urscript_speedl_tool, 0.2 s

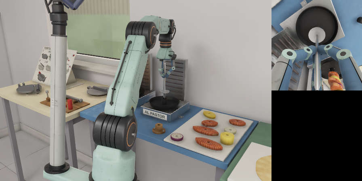R 148 362 1306, 0 100 1, -99 -1 14, 2, tips 0 -9 145, 9 5 145, -8 4 146. Base. Camera 580, -1 32 95, 100 2 0

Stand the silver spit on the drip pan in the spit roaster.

speedl(in_tool([-0.001, 0.002, 0.037, 0.00, 0.00, 0.00]), a=5)
rq_move(254)
set_thumb([0.000, 0.000, 0.000])
set_index([0.000, 0.000, 0.000])
set_middle([0.000, 0.000, 0.000])
set_base([0.000, 0.000, 0.00])
